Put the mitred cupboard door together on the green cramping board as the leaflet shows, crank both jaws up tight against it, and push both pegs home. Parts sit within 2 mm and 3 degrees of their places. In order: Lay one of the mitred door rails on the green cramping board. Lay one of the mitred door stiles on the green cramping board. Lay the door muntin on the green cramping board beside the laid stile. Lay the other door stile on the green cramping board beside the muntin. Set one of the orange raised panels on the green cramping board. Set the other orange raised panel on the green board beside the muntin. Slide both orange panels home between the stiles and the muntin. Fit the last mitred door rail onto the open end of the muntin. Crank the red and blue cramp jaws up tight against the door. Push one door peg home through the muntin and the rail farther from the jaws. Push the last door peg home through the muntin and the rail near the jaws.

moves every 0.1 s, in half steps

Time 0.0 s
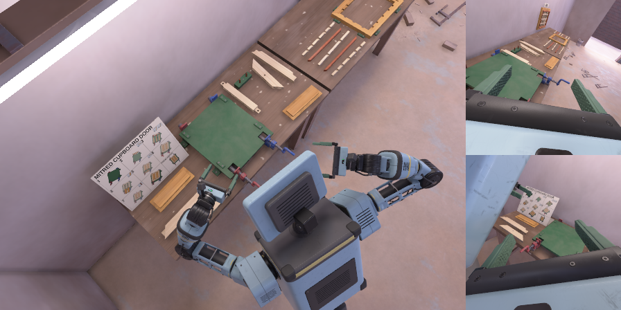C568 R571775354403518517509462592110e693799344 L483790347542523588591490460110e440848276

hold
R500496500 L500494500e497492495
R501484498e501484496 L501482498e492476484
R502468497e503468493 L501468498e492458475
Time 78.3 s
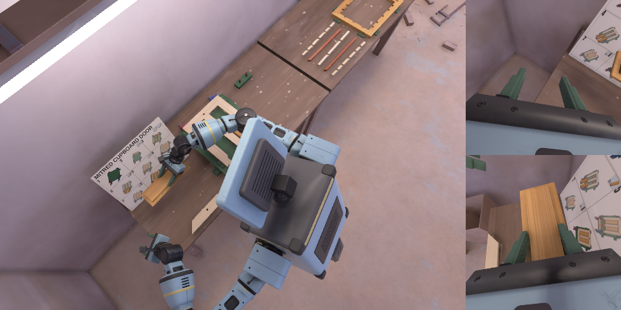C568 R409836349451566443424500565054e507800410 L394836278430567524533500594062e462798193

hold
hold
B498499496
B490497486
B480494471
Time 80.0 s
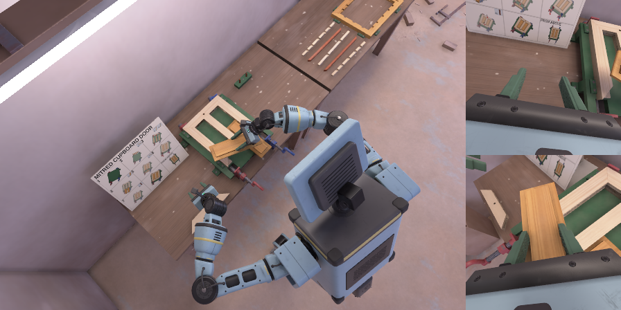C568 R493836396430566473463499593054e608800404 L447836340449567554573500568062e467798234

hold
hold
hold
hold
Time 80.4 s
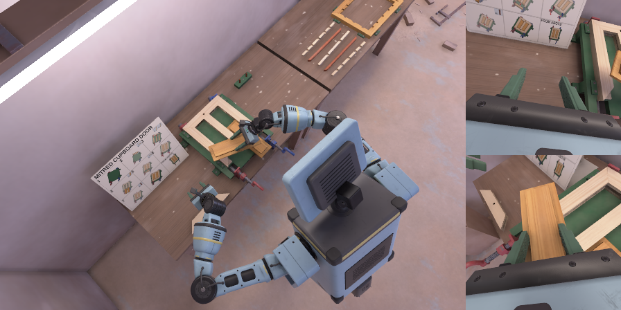C568 R492836396430566472463500593054e607800404 L446836340449567554573500568062e467798234

hold
hold
R506500492500510500500
R515498484500520500500
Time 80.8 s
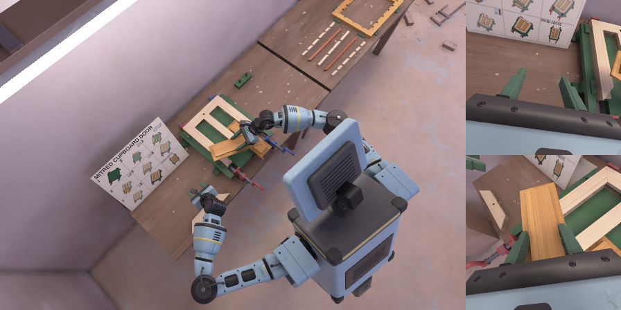C568 R492837396429566474466500594054e609799405 L446836340449567554573500568062e467798233

R522496479500526500500e532446515
R524498476500530500500
R526500474500530500500e517442504
R526502474498530499500e512464502
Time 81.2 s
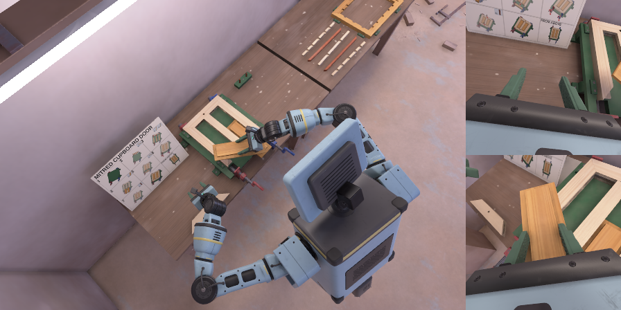C568 R497836391425566491486499599054e614787407 L446836340449567554573500568062e467798233

R526500474498532499500e506476499
R527500476500532500500e506482499
R530498472500538500500
R537498466500546500500
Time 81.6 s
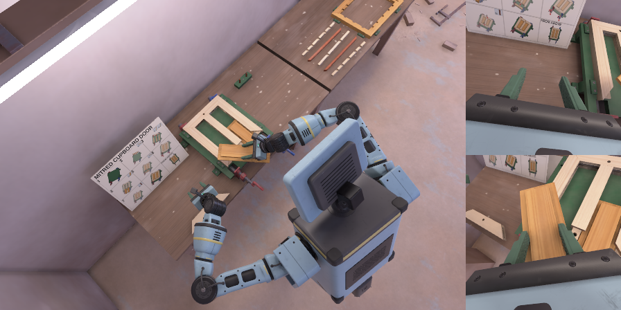C568 R504837385426567509512499599054e615783407 L446836340449567554573500568062e467798233

R541496458499550502500
R542498460499552502500e464500481
R540500466500552500500e453492473
R535504472500552500500e447496468
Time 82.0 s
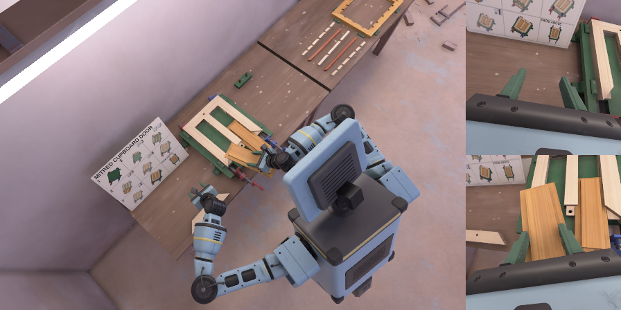C568 R512837377433566533544500590054e608783404 L446836340449567554573500568062e467798234

R530516475500542500500
R528534474500528500500
R521542481500514500500
R512546489
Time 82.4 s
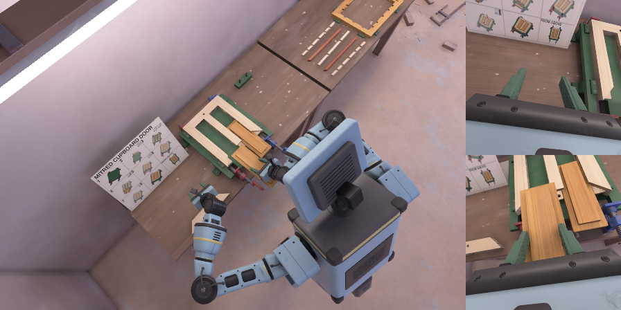C568 R519843371444566550566500575054e600787399 L446836340449567554573500568062e467798234

R504534495
R501514498
hold
hold
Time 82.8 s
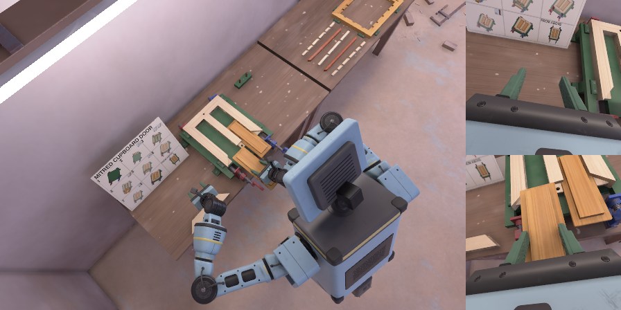C568 R519847371444566550567500575054e600790399 L446836340449567554573500568062e467798233

R500502500
R500516497498500499500
R501530496498500496500
R500536500e492516494
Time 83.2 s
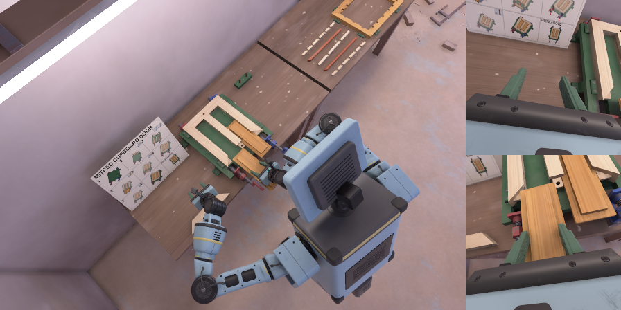C568 R519851370445567550567499575054e599792399 L446836340449567554573500568062e467798233

R498536503e494516495
R495528503e495514496
R491520508
R484508513
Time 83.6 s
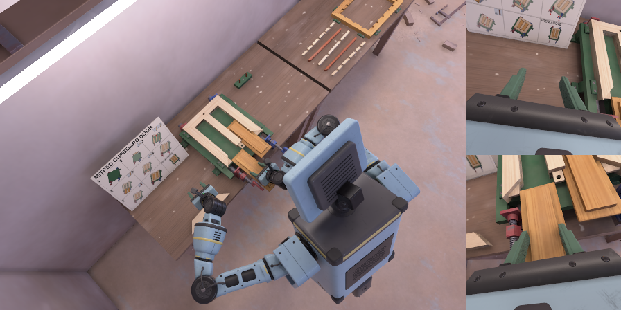C568 R518857372445567550567499575054e598795398 L446836340449567554573500568062e467798233

R482504516
R481500518
R481498518
R482498516
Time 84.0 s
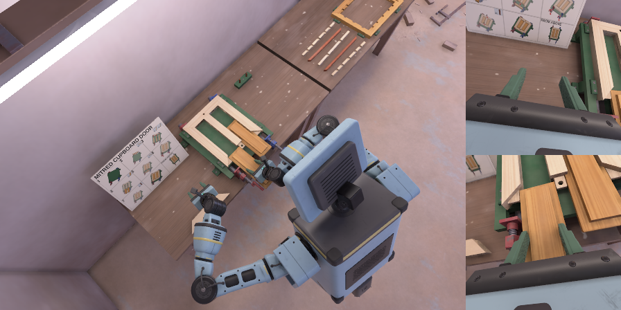C568 R514858376445567550567499575054e598796398 L446836340449567554573500568062e467798234

R482498516
R482500516
R483498515
R490498510
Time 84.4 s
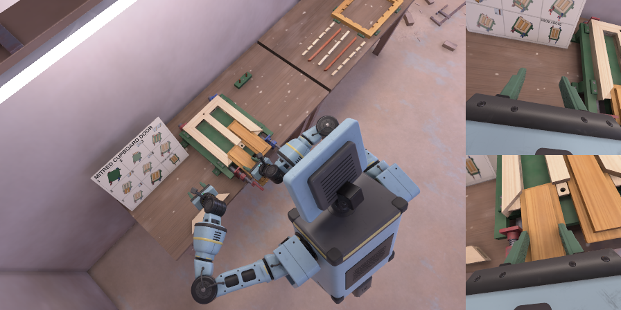C568 R509857379445568550567499575054e597796397 L446836340449567554573500568062e467798234

hold
hold
hold
R483500515e495496496
R465500531e492498494
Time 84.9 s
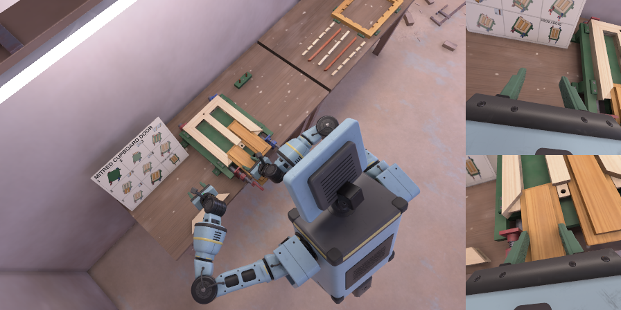C568 R508858381445567550567499575054e597796397 L446836340449567554573500568062e467798234

R456500539499500502500e491502493
R453500542
R453500542502500501500
R453500542
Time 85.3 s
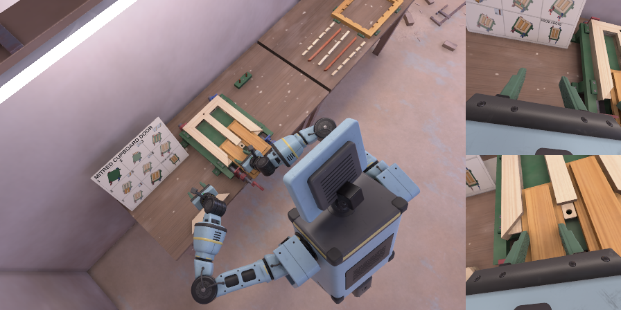C568 R498858390445567550567500574054e594797395 L446836340449567554573500568062e467798233

R457500538
R465500531
R481498518
R492498507
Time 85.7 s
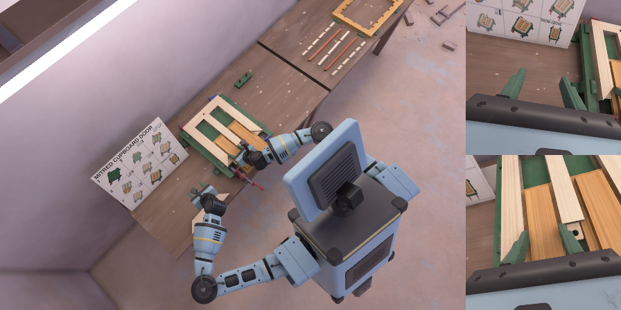C568 R490858396445567550567500574054e591799392 L446836340449567554573500568062e467798234

hold
hold
R500500500500500500510
hold
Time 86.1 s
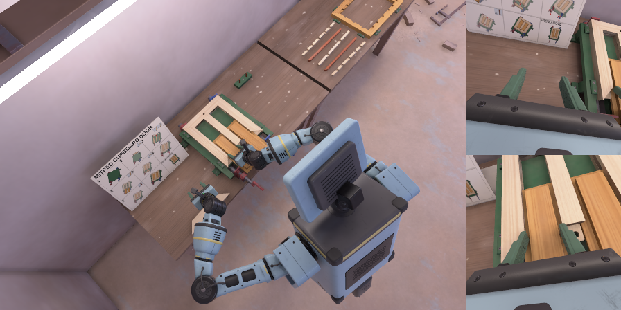C568 R490858396445567550567500574064e591799392 L446836340449567554573500568062e467798233

hold
hold
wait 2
R500496500
R507476495
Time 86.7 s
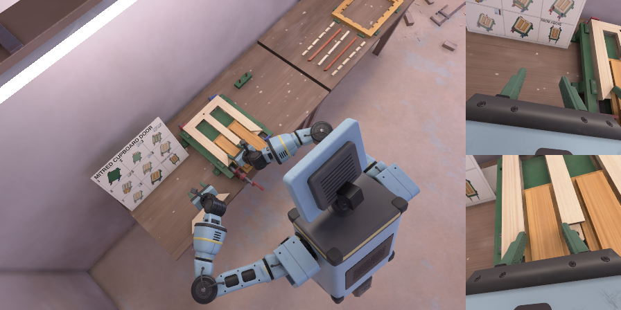C568 R490857396445567550567500574064e591799392 L446836340449567554573500568062e467798233

R519458489498500499538e513464513
R538464482490500490500
R557484477482500481500
R570498474477500477500
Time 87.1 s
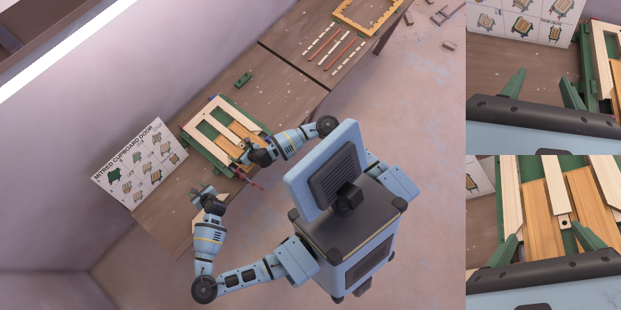C568 R500851392451576543567500575102e596792396 L446836340449567554573500568062e467798233

R578504470476500473500
R582506468476500473500
R582506468474500472500
R579506468474500472500e531490519
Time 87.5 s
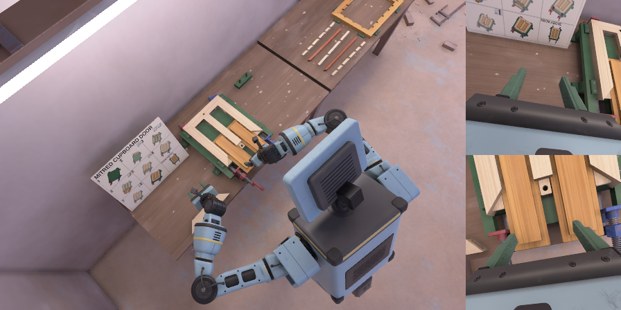C568 R516852386466589530567500575102e604790402 L446836340449567554573500568062e467798233

R575508470476500473500
R557520477482500481500
R538534484488500486500
R517546495
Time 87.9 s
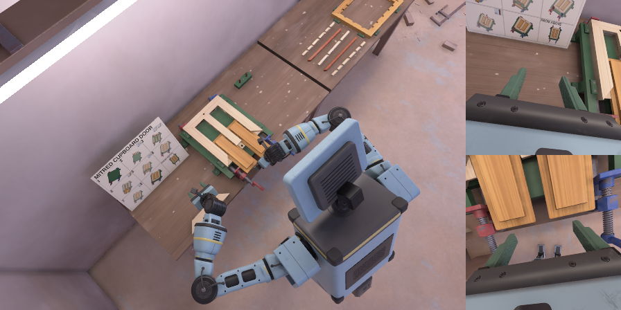C568 R528856381480596518567500575102e608791405 L446836340449567554573500568062e467798233

R499548504
R484532513
R474512523
R470502528
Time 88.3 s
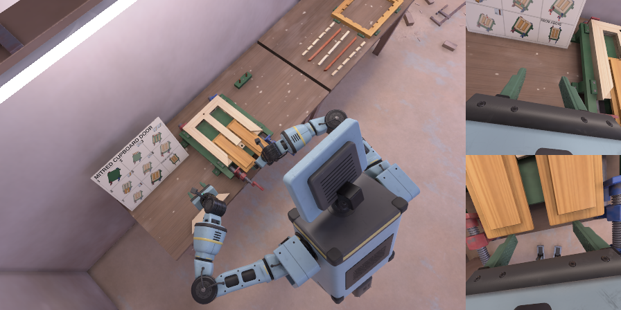C568 R525863384481597517567500575102e606795404 L446836340449567554573500568062e467798233

R465500531
R457500538
R452500544
R448498548
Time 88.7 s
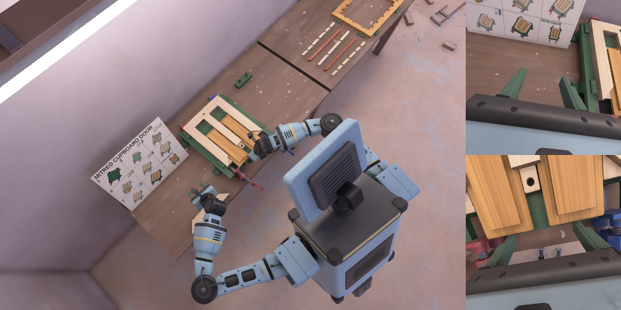C568 R517863392481597517567500575102e602797401 L446836340449567554573500568062e467798234

R447498547
R455500541
R463500534
R479500519
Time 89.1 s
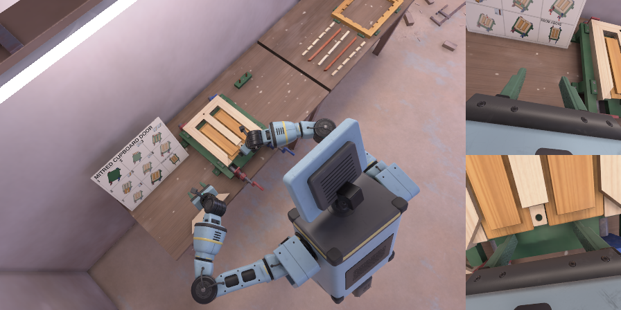C568 R506863401481597517567500575102e594799395 L446836340449567554573500568062e467798234

R492500507
hold
hold
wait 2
R495500506
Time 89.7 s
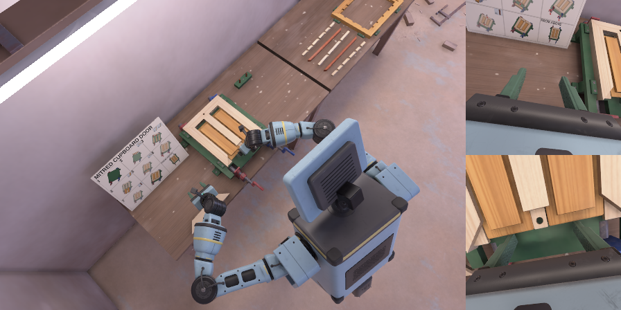C568 R506863401481597517567500575102e593799394 L446836340449567554573500568062e467798233

R488500511
R486500512500502500500
R486500512
R486500512
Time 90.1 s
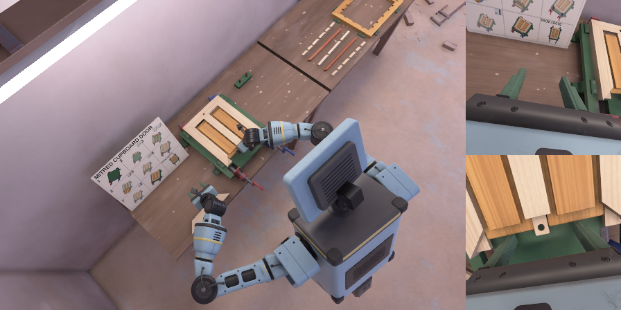C568 R504863403481597517567500574102e591800391 L446836340449567554573500568062e467798233

R487498513
hold
R498500503
hold
hold
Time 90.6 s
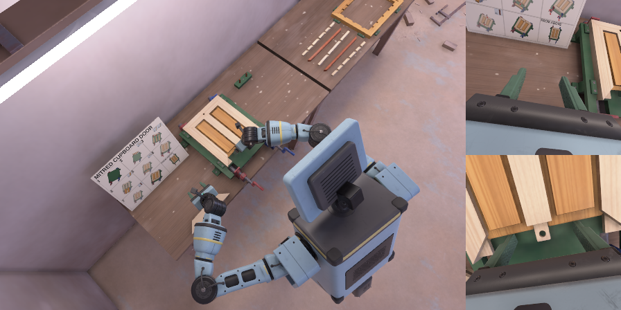C568 R502863405481597517567500574102e589801390 L446836340449567554573500568062e467798233

hold
hold
R509484492503500502500
R518464484507500508500
R517434485513500516500
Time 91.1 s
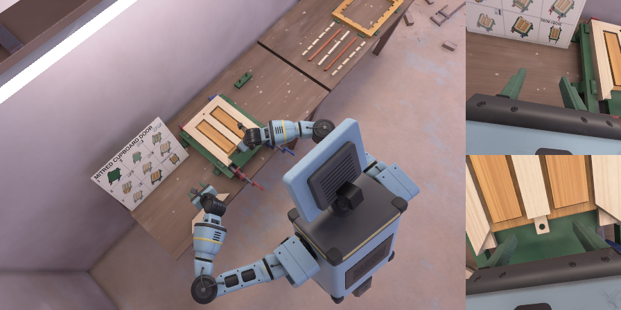C568 R504857403477595521567500574102e593798393 L446836340449567554573500568062e467798233

R513412490518500522500
R509420492515500520500e534444525
R505444494510500513500
R502472497505500507500
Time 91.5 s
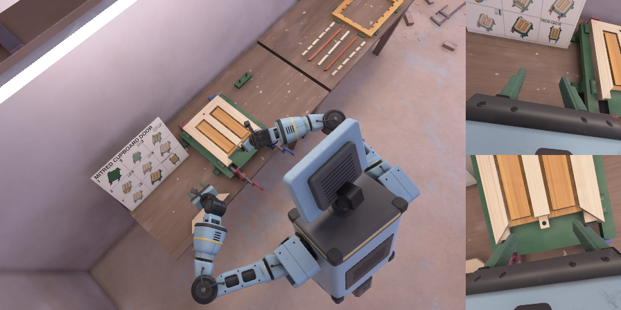C568 R506842401465589530567501574102e601787399 L446836340449567554573500568062e467798233

hold
R499500502
hold
hold
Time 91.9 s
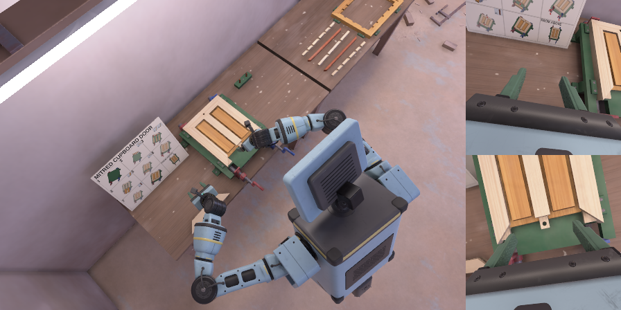C568 R506842402465589531567501574102e601786399 L446836340449567554573500568062e467798233

B501499505
B501496512
B501492521
B502489530
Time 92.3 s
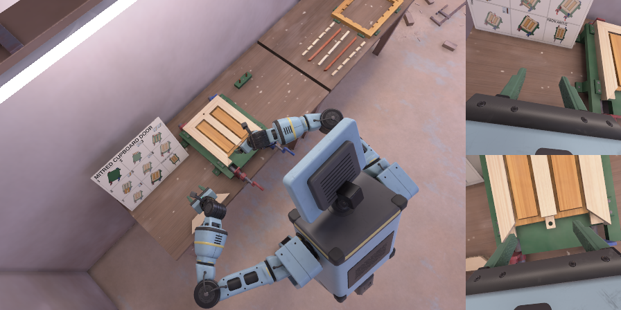C568 R502842398464589529564501577102e598786400 L445836334447567552570500572062e470798230

B503487539
B504485545
B504482552
B504480559
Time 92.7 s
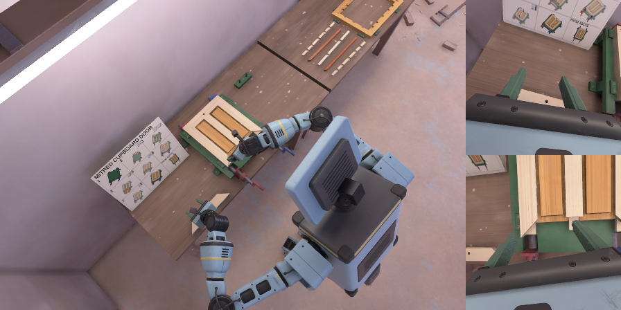C568 R491842387460589523552501586102e587786403 L444836316440567543558500581062e483798217

B505478565
B506477569
B507475573
B507474576
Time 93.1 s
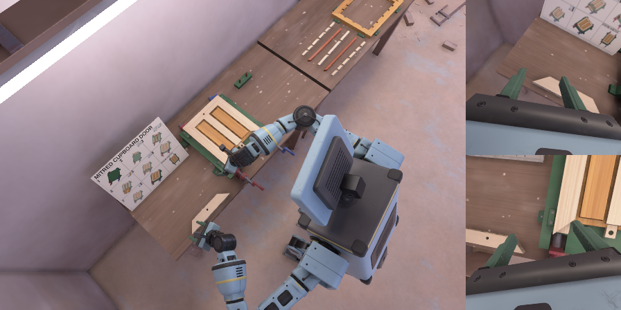C568 R480842372456589515535501594102e569786405 L447836292433567532542500591062e506798201

B507473580
B507473582
B507473581
B507473580
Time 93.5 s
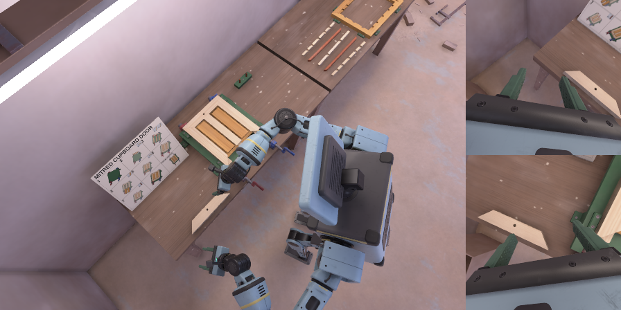C568 R470842348454589504511501599102e548786402 L458836263427567514519500598062e537798189

B507473579
B506474577
B506476574
B506477569
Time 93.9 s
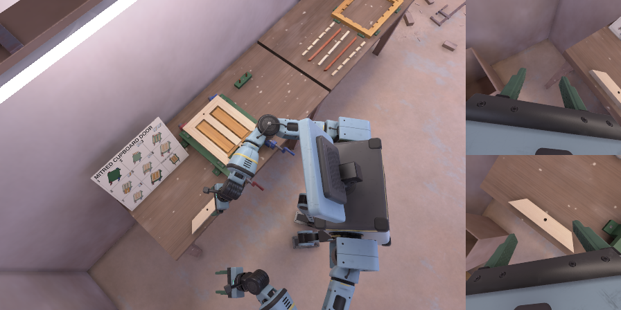C568 R466842320454589492485501599102e530786394 L476836235426567495493500600062e569798184

B505479563
B505480558
B504483551
B503485544
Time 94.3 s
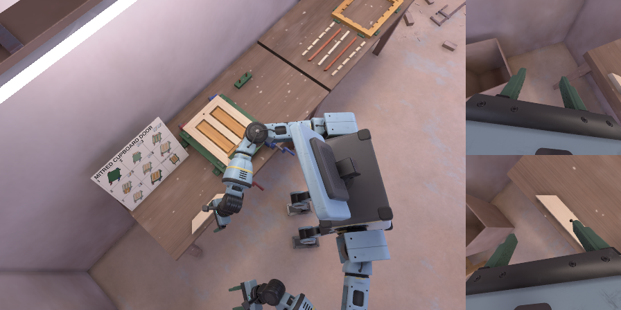C568 R467842303456589484468501595102e517786385 L492836220428567482476500597062e593798186

B502488535
B502490528
B502493520
R500500500 B501497511
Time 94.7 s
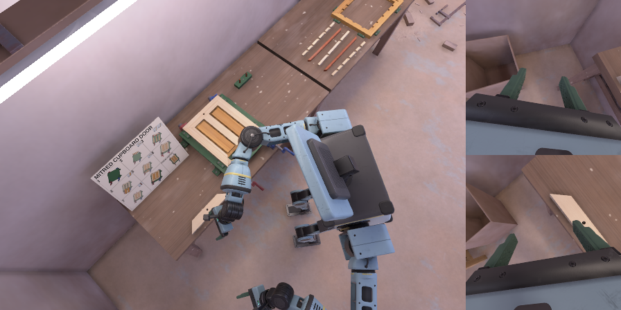C568 R469842295458589481461501592102e511786380 L499836215429567477469500595062e605798189

hold
hold
hold
hold
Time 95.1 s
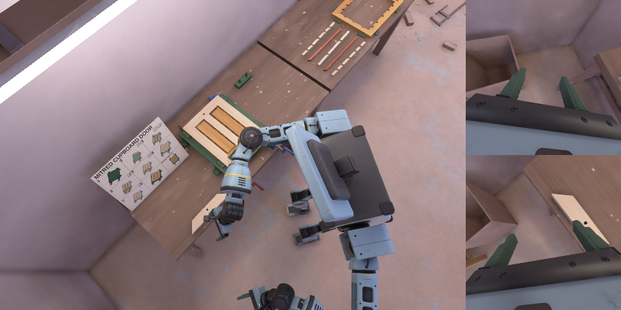C568 R469842294458589481461501592102e511786380 L500836214430567477468500595062e606798189

R487500513496492505472
R473500524493484512500
R458502540488474518500
R451504548484466523500
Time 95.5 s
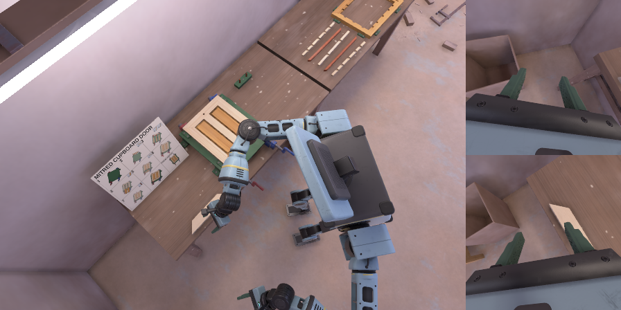C568 R462842301452582468448502585074e509787389 L500836214430567477468500595062e606798189

R451512548482462526500
R458520540482462526500
R463534537487468520500
R468546533490480513500
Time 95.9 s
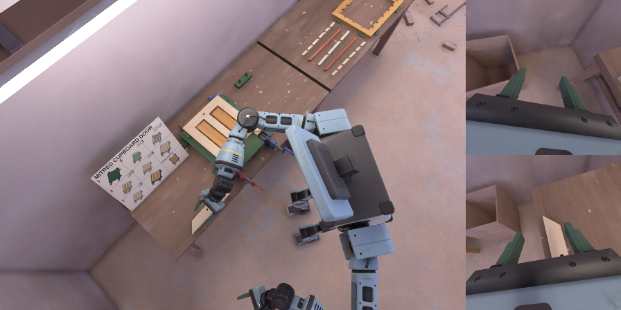C568 R453847310450569447427500569074e509795408 L500836214430567477468500595062e606798189

R474566526495490506500
R483578518e503540505
R493570509e502534497
R498548503e502526497
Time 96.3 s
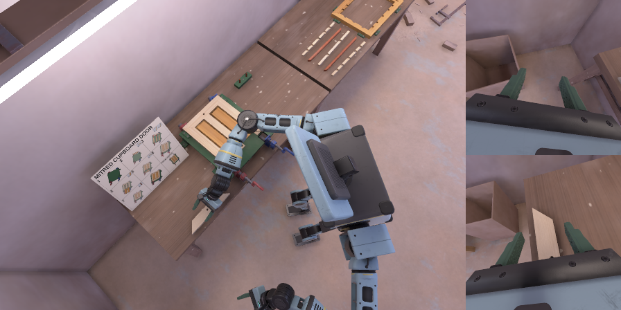C568 R450862313451567445426500567074e510804411 L500836214430567476468500595062e606798189

R499526502e501516496
R500510500e502506501
Re500498500
hold
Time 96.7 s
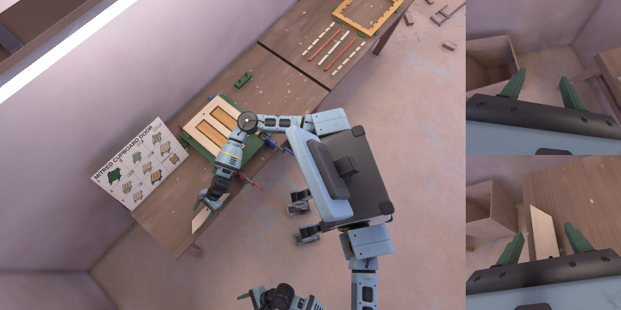C568 R450864313450567445426500567074e510806410 L500836214430567476468500595062e605798189

hold
R503516500499500502500
R506532499
R506540499
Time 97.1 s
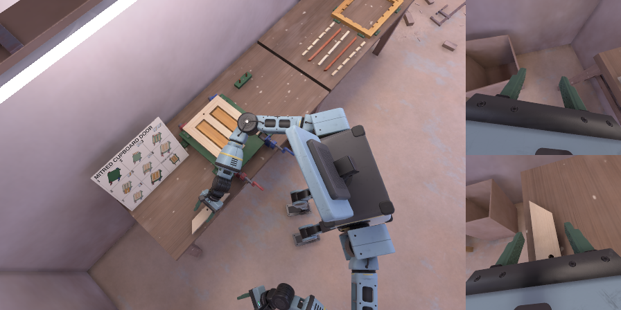C568 R451869313450567445426500567074e511809410 L500836214430567476468500595062e605798189

R501538498
R500536500
R500530500
R500518500
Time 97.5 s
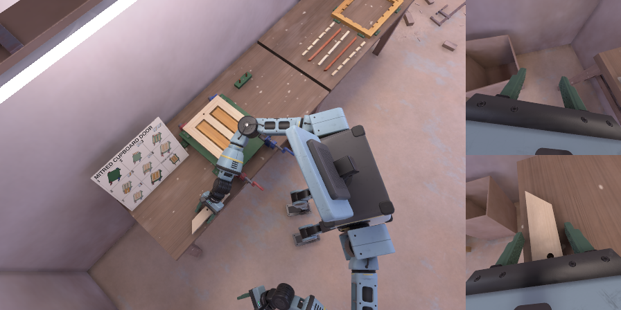C568 R451876313450567445426500567074e511814409 L500836214430567476468500595062e605798189

hold
hold
R502500501500500500462
hold
R500500500
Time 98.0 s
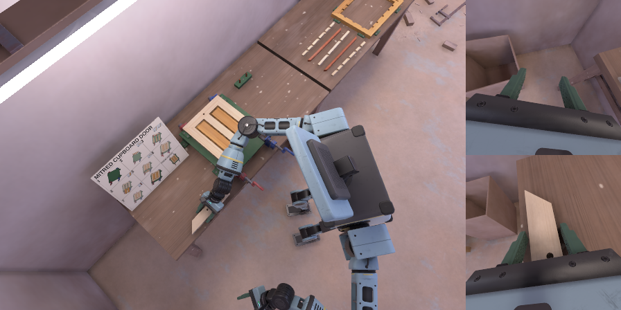C568 R451876313450566445426500567053e512815409 L500836214430567476468500595062e606798189

hold
hold
hold
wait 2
R500474500e495476503
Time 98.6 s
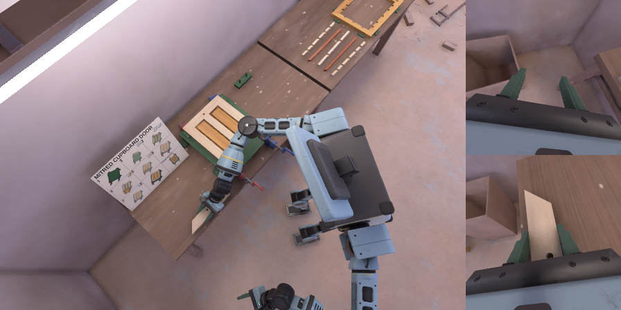C568 R451876313450566445426500567048e512815409 L500836214430567476468500595062e606798189

R500446500
R499414502
R502396501
R500384500e497426513
